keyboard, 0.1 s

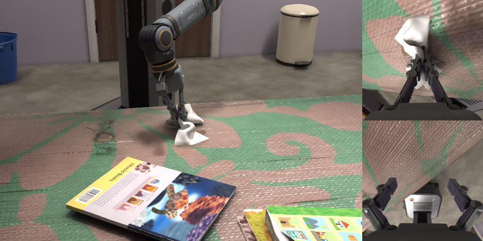R -544 428 1093, 0 100 0, -81 0 59, 106. L 2 535 1073, 27 96 -3, -96 27 10, 5. Camera 565, 0 45 89, 100 -1 0

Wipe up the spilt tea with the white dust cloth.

L> d8 s9 x1
